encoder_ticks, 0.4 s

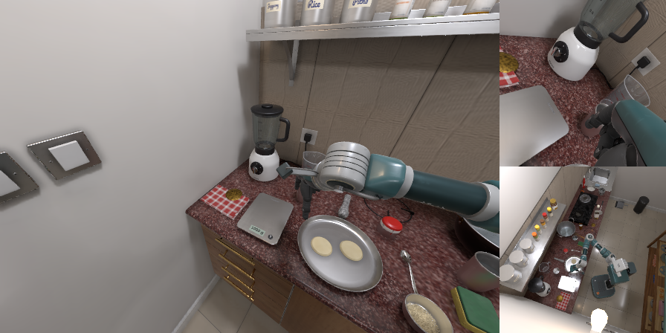R joints 104 55 -93 125 -114 76 -110, 503 -117 1064, 2 3 -100, 100 6 2, 69, tips 15 -11 123, 15 102 125, 6 44 75, -10 40 66, -21 39 60. Torso joints 692. Base. Head 5 35. Camera 140 3 1430, 82 7 -57, 9 -100 0
3231,2675,987,3466,755,2916,795,69,15,-11,123,15,102,125,6,44,75,-10,40,66,-21,39,60,692,0,0,2048,2105,2446

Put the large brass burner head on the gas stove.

3195,2508,983,3310,727,2898,810,66,15,-8,124,15,101,125,6,44,75,-10,40,66,-21,39,60,692,0,0,2048,2103,2446
